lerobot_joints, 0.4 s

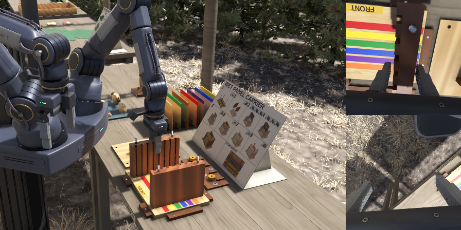R joints -15 -17 -28 115 -28 76 -7, 269 -372 1141, 0 0 -100, 0 100 0, 110. L joints -30 48 -10 113 -24 29 86, 390 53 902, 1 1 -100, -65 76 0, 42. Torso joints 591. Base. Camera 800 -1221 1629, -24 88 -41, 96 27 2
{"right_j1.pos": -14.8, "right_j2.pos": -16.5, "right_j3.pos": -28.2, "right_j4.pos": 115.3, "right_j5.pos": -28.2, "right_j6.pos": 76.4, "right_j7.pos": -6.7, "right_grip.pos": 100, "left_j1.pos": -30.2, "left_j2.pos": 48.3, "left_j3.pos": -9.8, "left_j4.pos": 112.8, "left_j5.pos": -24.3, "left_j6.pos": 29.4, "left_j7.pos": 85.7, "left_grip.pos": 38, "t1.pos": 591.4, "forward.pos": 0.0, "left.pos": 0.0, "turn_left.pos": 0.0}

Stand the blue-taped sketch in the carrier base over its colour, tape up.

{"right_j1.pos": -14.8, "right_j2.pos": -16.6, "right_j3.pos": -28.2, "right_j4.pos": 115.3, "right_j5.pos": -28.2, "right_j6.pos": 76.4, "right_j7.pos": -6.7, "right_grip.pos": 100, "left_j1.pos": -30.5, "left_j2.pos": 46.3, "left_j3.pos": -9.4, "left_j4.pos": 112.9, "left_j5.pos": -23.8, "left_j6.pos": 31.3, "left_j7.pos": 85.3, "left_grip.pos": 38, "t1.pos": 591.4, "forward.pos": 0.0, "left.pos": 0.1, "turn_left.pos": 0.0}
